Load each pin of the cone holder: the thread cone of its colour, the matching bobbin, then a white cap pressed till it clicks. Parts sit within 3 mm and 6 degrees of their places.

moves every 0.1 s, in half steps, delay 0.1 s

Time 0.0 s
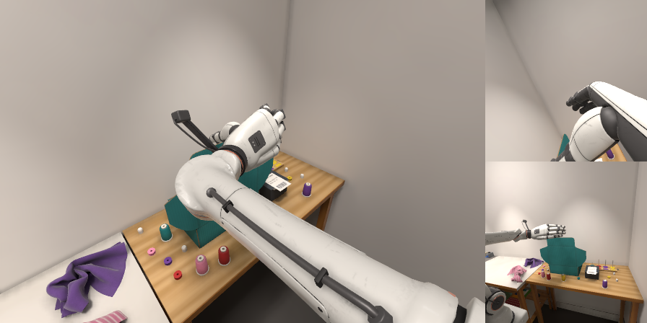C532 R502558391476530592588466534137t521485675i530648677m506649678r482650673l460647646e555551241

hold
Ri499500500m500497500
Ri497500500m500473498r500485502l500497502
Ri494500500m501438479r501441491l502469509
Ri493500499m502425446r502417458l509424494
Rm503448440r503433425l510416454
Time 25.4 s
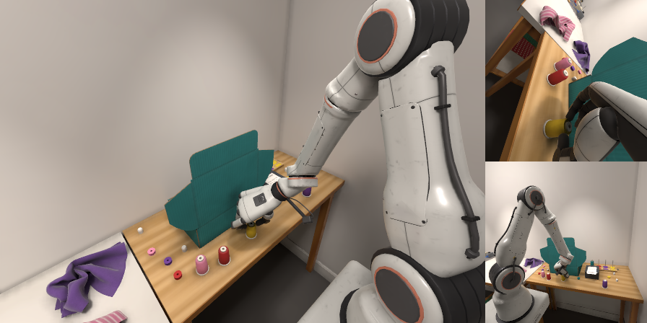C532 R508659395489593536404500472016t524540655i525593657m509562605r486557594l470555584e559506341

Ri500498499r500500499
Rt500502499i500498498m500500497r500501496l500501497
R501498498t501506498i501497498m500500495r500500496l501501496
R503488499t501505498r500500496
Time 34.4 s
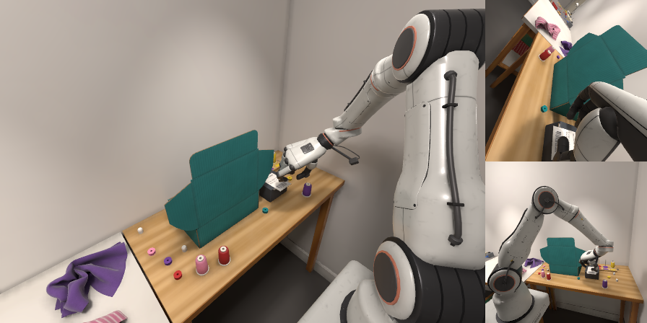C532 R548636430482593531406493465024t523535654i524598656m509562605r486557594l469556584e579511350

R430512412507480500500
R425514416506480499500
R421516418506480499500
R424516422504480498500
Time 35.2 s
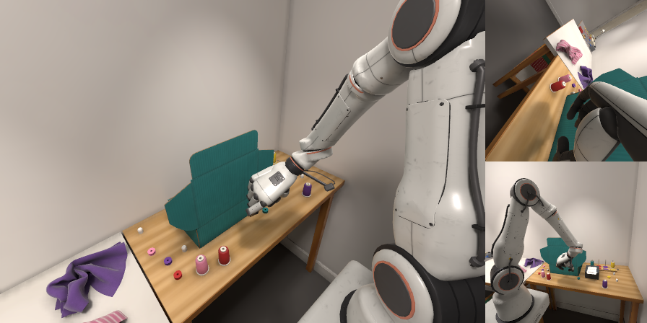C532 R516642396477591533419501441024t523535654i524598656m509562605r486557594l469556584e566502334

R420510429500484500500
R420508429498484499500
R420506429497484501500
R423504431496486502500
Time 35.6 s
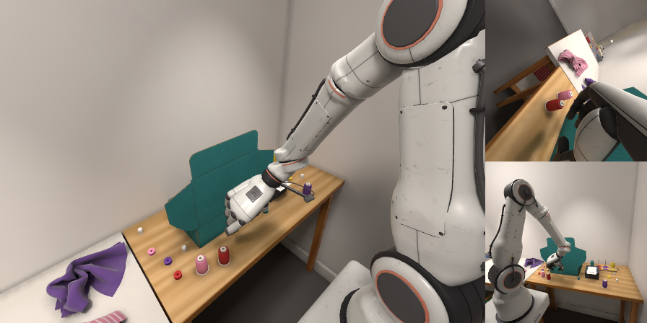C532 R498645380476592531427503432024t523535654i524598656m509562605r486557594l469556584e560501329

R435504438493488503500
R448506451493490503500
R469512471
R487516487
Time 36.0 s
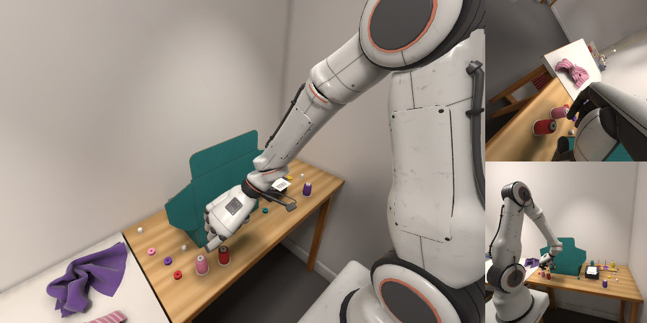C532 R485646368474593526433501426024t523535654i524598656m509562605r486557594l469556584e554501327

R498510496
hold
hold
hold
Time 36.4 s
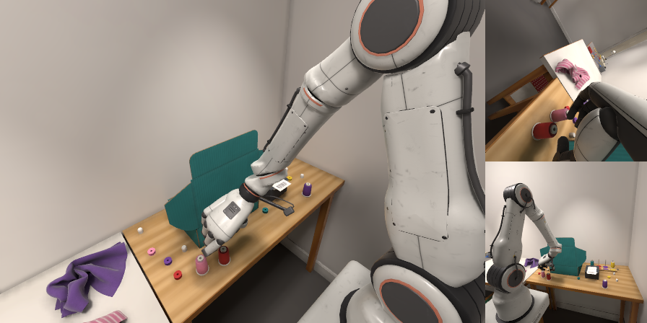C532 R484648367472593525433500426024t523535654i524598656m509562605r486557594l469556584e552502329

hold
R502500501
R501500503
R502500501
hold
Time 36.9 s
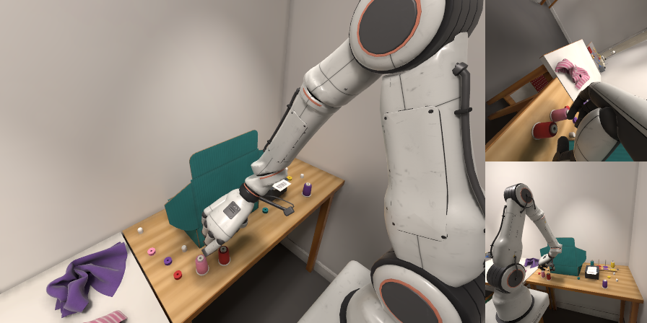C532 R484648367472593525433500426024t523535654i524598656m509562605r486557594l469556584e552502329

hold
hold
R500516500
R500532500
R500540500
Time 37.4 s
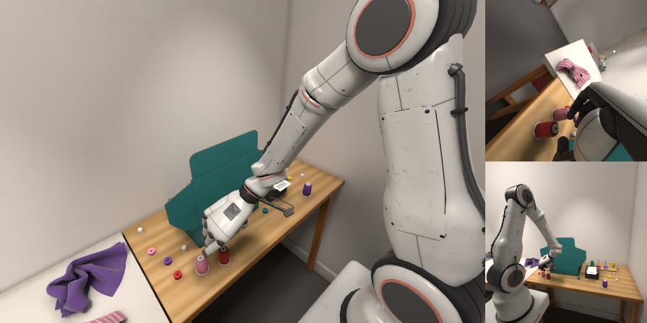C532 R484651367473593525432500426024t523535654i524598656m509562605r486557594l469556584e551503330

R501534498
R501528498
R503518499
R503508499
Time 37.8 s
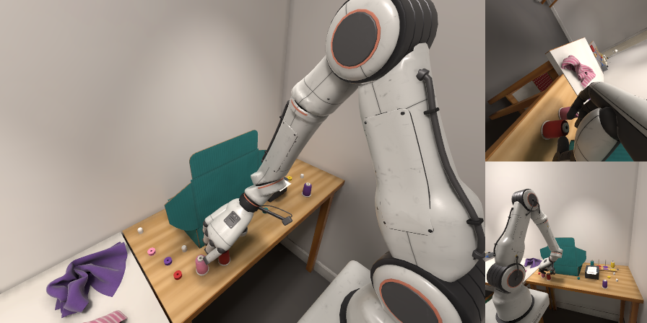C532 R483658367473593525433500426024t523535654i524598656m509562605r486557594l469556584e547507336

R501502498
hold
hold
R502500501t500504500i500497500
Rt501506500i501495500
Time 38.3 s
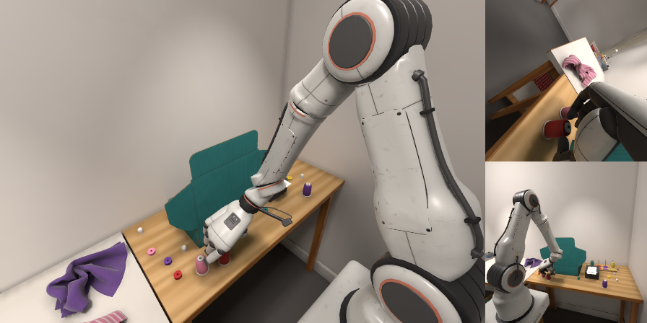C532 R483659367472593525433500426024t523535654i524598656m509562605r486557594l469556584e547507337

hold
R501500498i501495500
Ri500495500
Rt500497500i499500500
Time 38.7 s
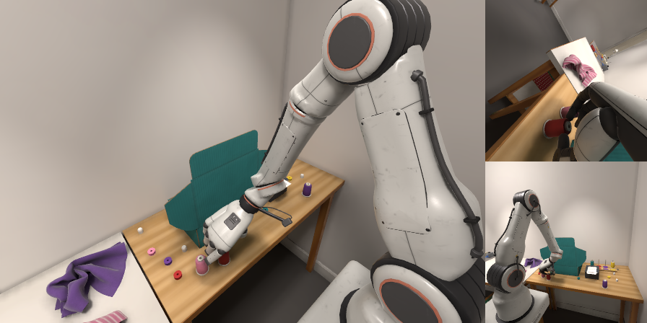C532 R483659367472593525433500426016t524540654i525592657m509562605r486557594l469556584e547508338

Rt500499500i500499499m500500499r500500499
R503498499t500503499i500497498m500500496r500500496l501500497
R503488499t500507499i501493498m500499495l501501496
R505478503m500500495r500500496
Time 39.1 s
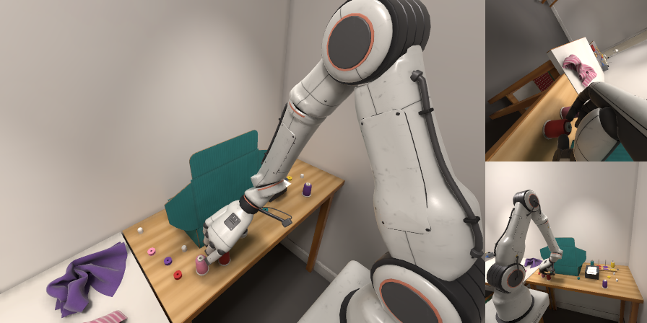C532 R484659367472593525433500426016t524539654i525591656m509562604r486557592l470556583e547507338

R520476517502502501500m500500495r500500496l501501497
R537480535501504503500t501506498i501494498m500500496r500500496l501501497
R555480551500506504500m500500496r500501496l500501497
R565478562501508506500m500500496r500501496l500501497
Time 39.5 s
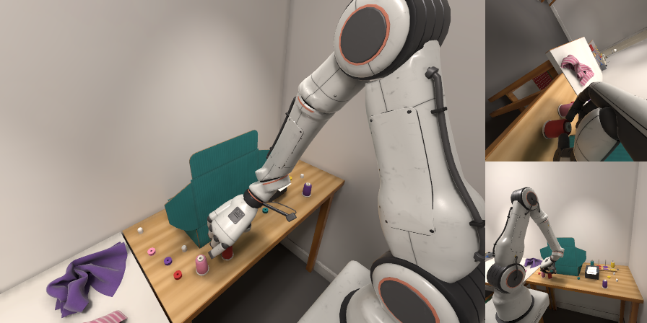C532 R489654373471592526431499427014t524541655i525590656m509562597r486557587l470558578e553505337

R572476566502512504500m500500496r500501496l500501497
R577474569501512503500m500500496r500501496l500501497
R578474568500514504500
R578474568501516506500m500501497r499502498l500500498
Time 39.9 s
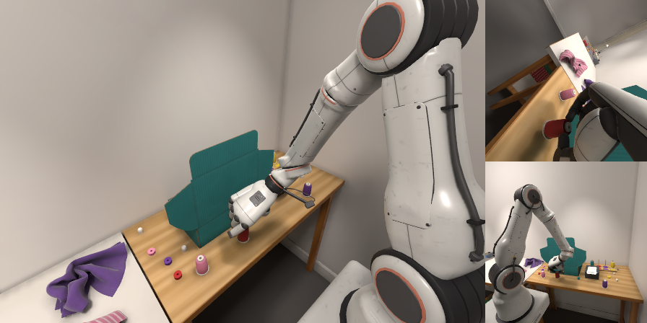C532 R504649387469591529426496433014t524541654i525590656m509562591r486559582l469559574e562505339

R579474566502516504500
R579472566501516503500
R578472568498516503500m500501500r500502499
R578472568500516504500
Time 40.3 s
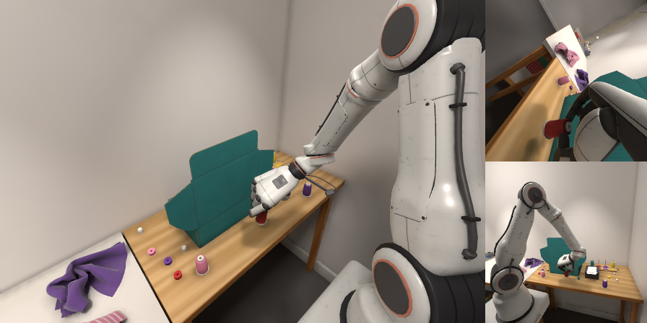C532 R522643402469589532419492442015t524541654i525590656m509563589r485560580l469559573e570506341

R575474568501518503500
R574472570499520502500
R572472573497520501500
R568472576497518501500
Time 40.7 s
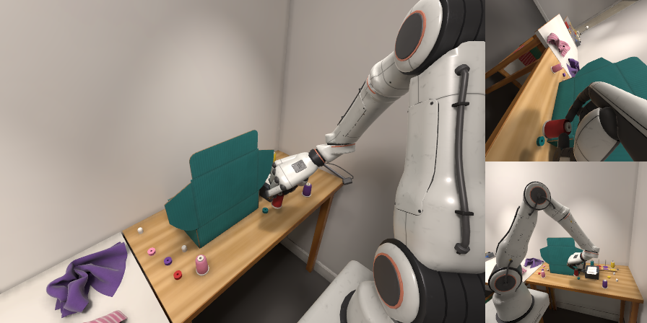C532 R536638415470589535413489452015t524541654i525590656m509564589r486561580l469559572e576507343

R562474579497518501500
R556476584496520500500
R546478592495522497500
R531480597494522494500
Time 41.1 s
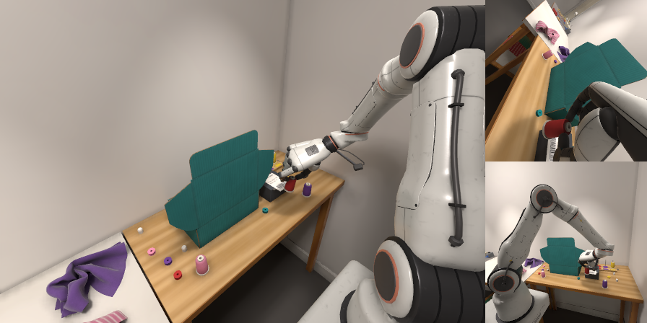C532 R550633432473590535407486465015t524541654i525590656m509564589r486561580l469559572e581511349

R514482603494522494500
R496488601494522491500
R476490603495522490500
R459492599496522491500
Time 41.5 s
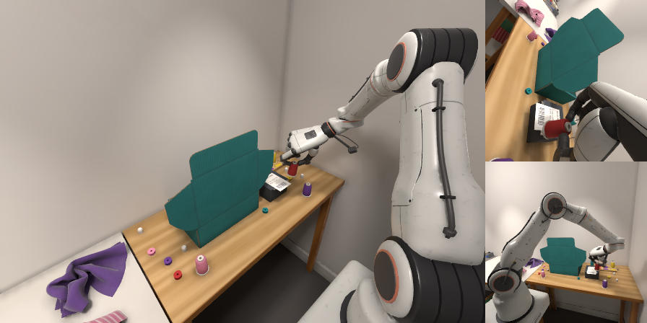C532 R554629457484593532402489483015t524541654i525590656m509564589r486561580l469559572e581520360

R445494593500520493500
R433496585503520492500
R422496579504518490500
R418496571505518492500
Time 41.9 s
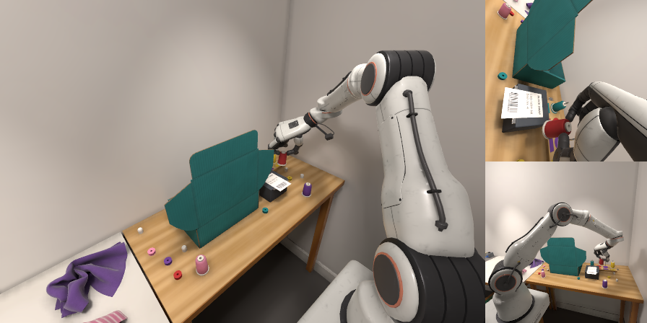C532 R545629475493595531400494496015t524541654i525590656m509564589r486561580l469559572e576527367

R413496564508516495500
R411496555509514496500
R420498545509512496500
R435500532509510496500
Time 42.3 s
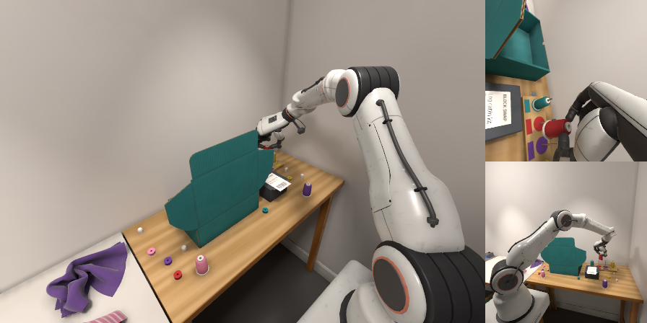C532 R528629489502594533400499508015t524541654i525590656m509564589r486561580l469559572e567534373

R459506517
R479512503504502500500
R494510499
R497502498
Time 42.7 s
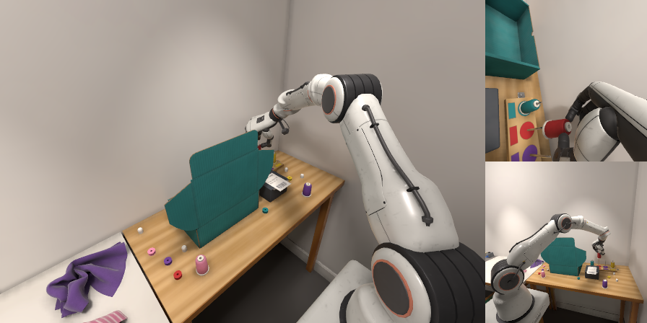C532 R519631495505593536401501513015t524541654i525590656m509564589r486561580l469559572e562538374

hold
R499498497502500501500
R499498497
hold
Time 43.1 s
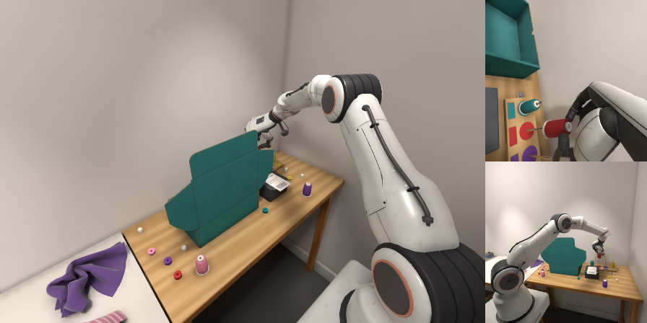C532 R519631495505593537401500513015t524541654i525590656m509564589r486561580l469559572e562537374

hold
hold
R500496496
R499496494
hold
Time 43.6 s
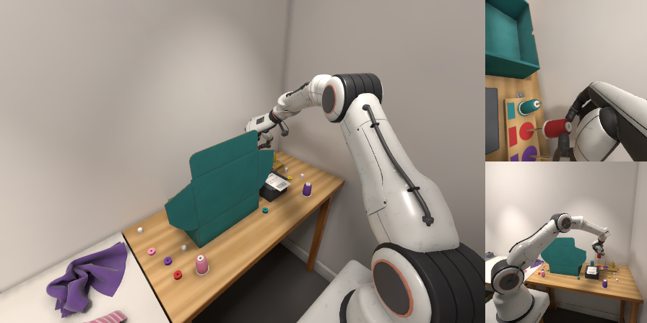C532 R519631494504593537401500513015t524541654i525590656m509564589r486561580l469559572e562537374

R499496497
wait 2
R499504497
R497512498
R495516497
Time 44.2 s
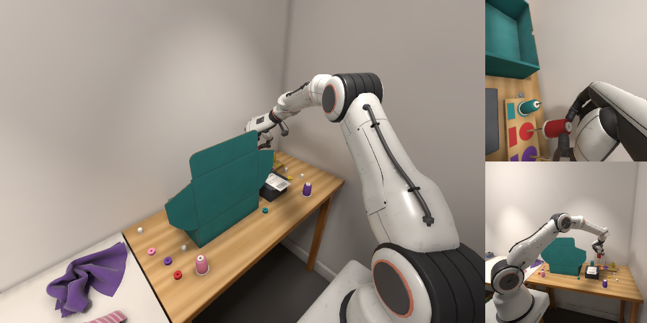C532 R518632494504593537401500513015t524541654i525590656m509564589r486561580l469559572e561538374

R498516496
R500524496
R501536498
R501552498
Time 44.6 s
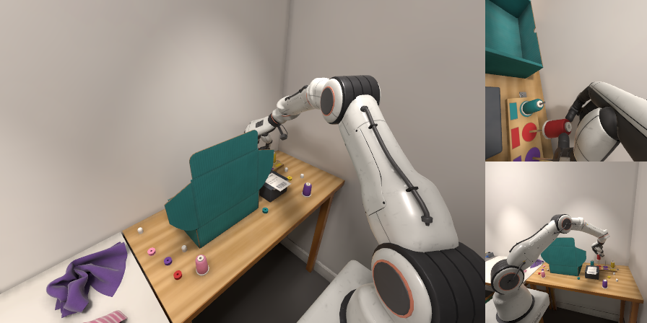C532 R518636494504593537401500513015t524541654i525590656m509564589r486561580l469559572e561539375

R501562498
R501562498
R501552498
R499536497
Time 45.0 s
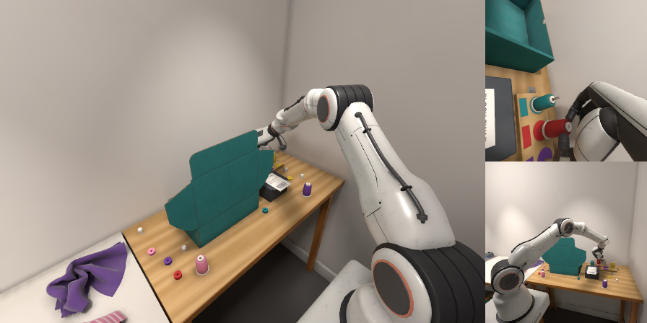C532 R518649494505593537401500513015t524541654i525590656m509564589r486561580l469559572e561545378

R499520497
R499508497
hold
hold
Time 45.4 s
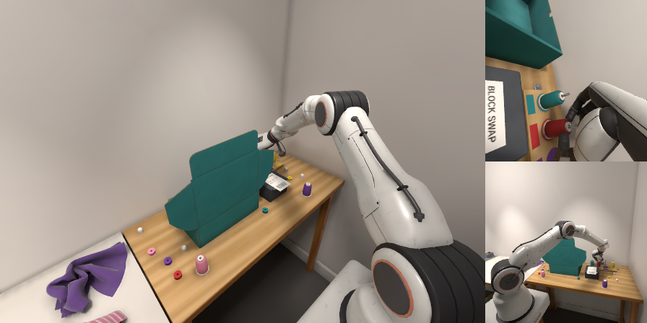C532 R518655495504593537401500513015t524541654i525590656m509564589r486561580l469559572e561548380

Rt500504499i501495499
R499496497t500501500i500498500
Rt500499500i500501500
Rt500499500
R501496498t500498499i500502499
R501494498t500498500i500502500
R501484498t499495500i499506500m500499502r500499502l500499502
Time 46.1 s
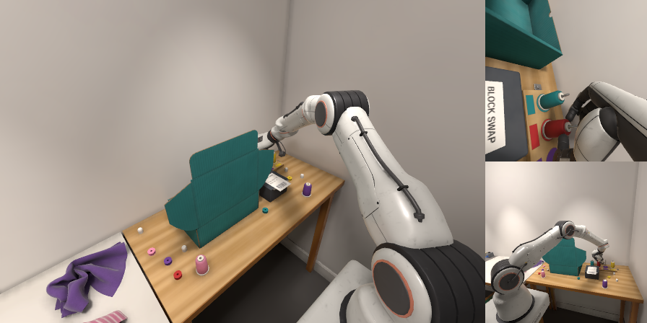C532 R518655494504593537401500513018t524539655i525592656m509564589r486561580l469559572e561547379

R500474496t499497500m500499508r500500505
R503460495500502500500t500498500m500499508r500499506l501498507
R508454491500504500500m500500509r500499504l501499505
R525458478500510500500m500500508r500496506
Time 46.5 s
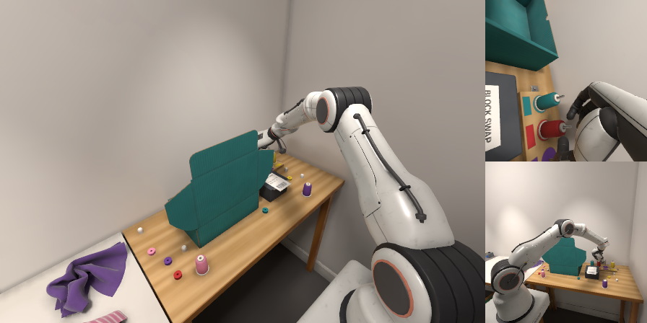C532 R518650494505593537401500513024t523535654i524598656m509562596r486561584l469557576e561544378

R545468462500516500500m500500506r500497505l501498504
R565476449500522500500m500500504r500498505l501498504
R579482438498526499500r500500503l501499504
R585488433498526499500r500500503
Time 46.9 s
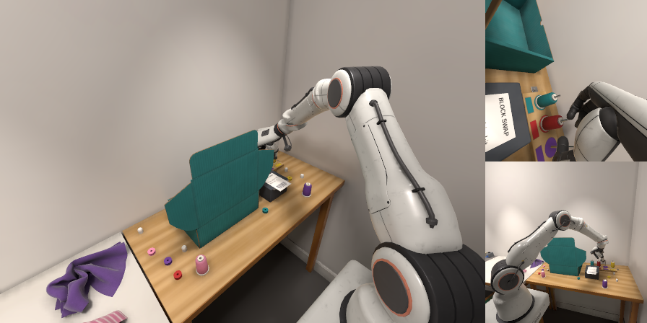C532 R527643487508593537403499524024t524535655i524598656m509562605r486557591l470555582e564531370

R586492431499524497500l500500502
R586496431499524497500
R586498431498526499500
R586502431498526499500
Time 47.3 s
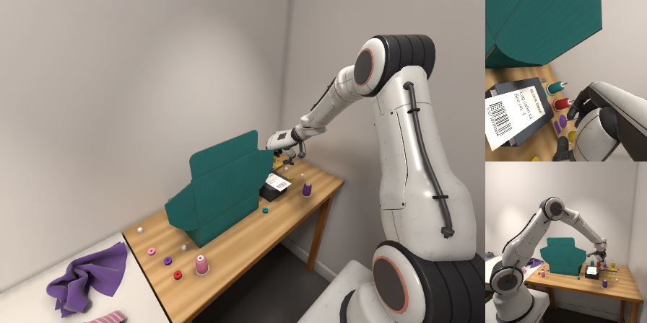C532 R546641473515592535409499542024t524535655i524598656m509562605r486557594l469555585e570518359

R586504431497526498500
R583510434497526498500
R579514438498526499500
R561520451499522497500
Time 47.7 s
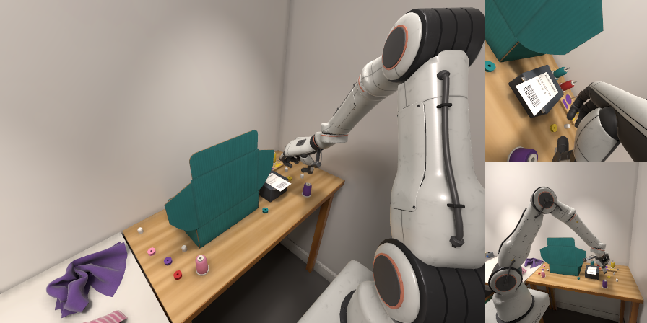C532 R565642459521593531419499559024t524535655i524598656m509562605r486557594l469555585e575510349

R540524466499516497500
R521524482497508498500
R506520494498504499500
R500512500
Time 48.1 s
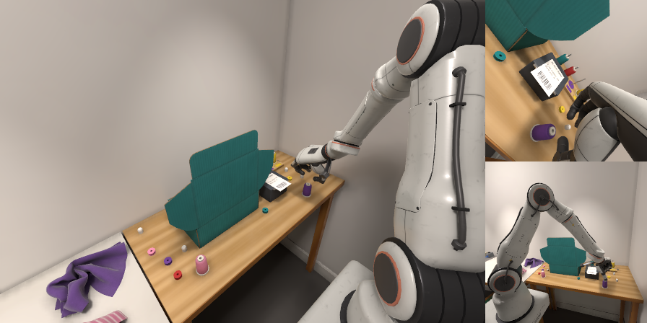C532 R575647451525593527427499568024t524535655i524598656m509562605r486557594l469555585e578509346

hold
hold
hold
hold
R501514503
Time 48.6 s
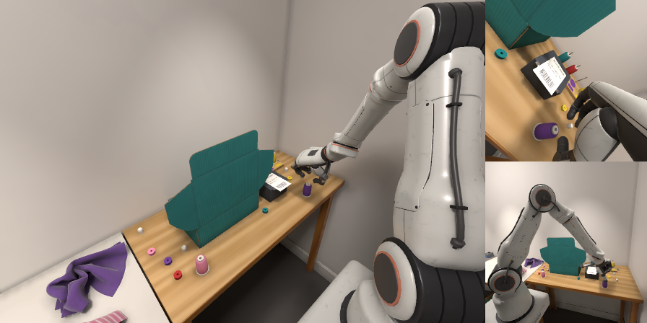C532 R575648451526593527428500569024t524535655i524598656m509562605r486557594l469555585e578509347

R504532505
R503540502
R503534499
R501526498
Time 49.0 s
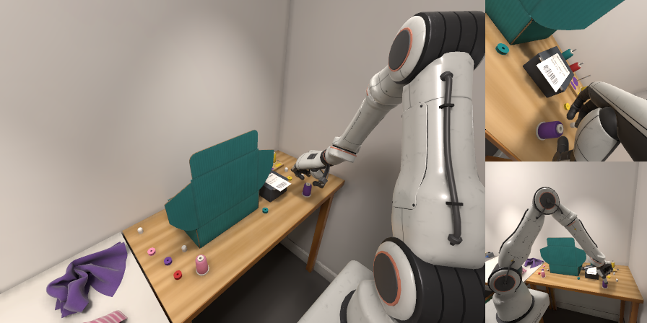C532 R576655452526593527428500569024t524535655i524598656m509562605r486557594l469555585e578513353

R501518498
R499510497
hold
hold
